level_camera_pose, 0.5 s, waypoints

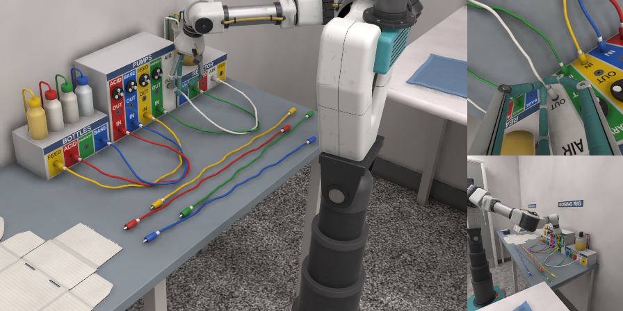R -130 922 1734, -21 96 16, -95 -24 18, 4, tips 0 -8 201, 13 -5 199, -2 -3 198. Base. Camera 1795, 2 55 83, 100 -3 0
R467730683479596516405476518004t500500500i500500500m500500500 B500500500

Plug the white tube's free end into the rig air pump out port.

R464730685478596517405475517064t500540480i453485475m540482475
